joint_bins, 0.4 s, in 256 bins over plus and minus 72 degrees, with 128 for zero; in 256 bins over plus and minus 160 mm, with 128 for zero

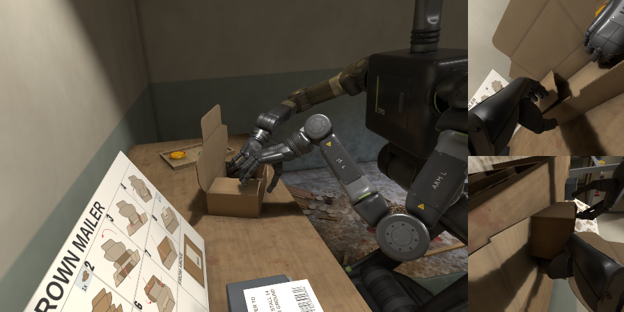R joints 52 55 -67 111 50 -30 -44, 523 -153 823, 73 -2 -68, 3 100 0, 0, tips 20 45 122, 20 57 126, 6 53 125, -12 49 122, -28 50 108. L joints 38 16 -48 123 -4 -93 35, 478 47 885, 34 9 -94, -92 24 -31, 56, tips 15 -13 125, 21 -83 126, 4 -85 126, -13 -86 122, -28 -89 109. Torso joints 249. Base. Camera 595 757 1277, -7 -92 -39, -99 10 -6

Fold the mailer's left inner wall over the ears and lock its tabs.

131 129 127 129 129 127 129 0 128 128 128 128 128 128 128 128 128 128 128 128 128 128 128 128 128 128 128 128 128 128 188 128 137 127 129 119 128 128 123 127 128 122 128 128 125 127 128 128 128 128
